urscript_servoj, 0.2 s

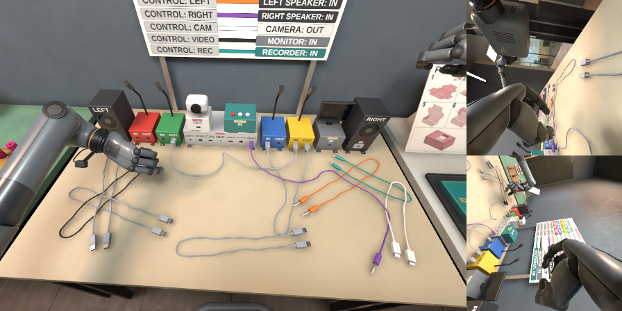R joints 36 135 -56 115 24 38 35, 529 -396 392, 72 -2 -69, 27 93 26, 9, tips 17 28 108, 25 64 109, 6 44 75, -13 40 67. L joints 15 50 -5 96 120 -93 -124, 499 220 119, 34 -66 -67, 72 64 -26, 11, tips 17 -27 124, 25 -65 124, 6 -44 75, -13 -40 66. Torso joints 630. Base. Head 0 50. Camera 127 0 600, 64 0 -77, 0 -100 0
servoj([0.6257, 2.3513, -0.9687, 2.0098, 0.4187, 0.6661, 0.6135]) # right
rq_move(231) # right
set_thumb([0.017, 0.028, 0.108]) # right
set_index([0.025, 0.064, 0.109]) # right
set_middle([0.006, 0.044, 0.075]) # right
set_ring([-0.013, 0.040, 0.067]) # right
servoj([0.2628, 0.8666, -0.0786, 1.6757, 2.0956, -1.6289, -2.1725]) # left
rq_move(225) # left
set_thumb([0.017, -0.027, 0.124]) # left
set_index([0.025, -0.065, 0.124]) # left
set_middle([0.006, -0.044, 0.075]) # left
set_ring([-0.013, -0.040, 0.066]) # left
set_torso([0.630])
set_base([0.000, 0.000, 0.0000])
set_head([-0.0007, 0.8743])

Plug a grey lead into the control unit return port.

set_ring([-0.013, 0.041, 0.066]) # right
servoj([0.3117, 0.8766, -0.1260, 1.6364, 2.1382, -1.7538, -2.2339]) # left
set_thumb([0.016, -0.027, 0.124]) # left
set_base([0.000, 0.000, -0.0003])
